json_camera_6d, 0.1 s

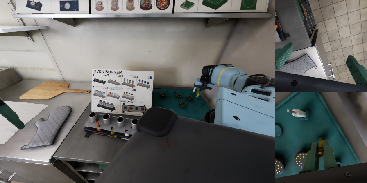R 481 13 784, 7 70 71, 91 24 -34, 10. L -315 105 194, 0 81 59, -57 48 -66, 110. Base. Head -55 36. Camera 538, 0 -81 -59
{"right": {"position": [0.481, 0.013, 0.784], "rotation": [0.411, -0.666, 0.622, 0.909, 0.244, -0.339], "gripper": 0.010}, "left": {"position": [-0.315, 0.105, 0.194], "rotation": [0.819, 0.339, -0.462, -0.573, 0.483, -0.662], "gripper": 0.110}, "base": [0.000, 0.000, 0.000], "head": [-0.960, 0.629]}

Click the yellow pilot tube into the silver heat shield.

{"right": {"position": [0.481, 0.009, 0.781], "rotation": [0.411, -0.666, 0.622, 0.909, 0.245, -0.338], "gripper": 0.000}, "left": {"position": [-0.315, 0.105, 0.194], "rotation": [0.819, 0.339, -0.462, -0.573, 0.483, -0.662], "gripper": 0.110}, "base": [0.000, 0.000, 0.000], "head": [-0.958, 0.629]}
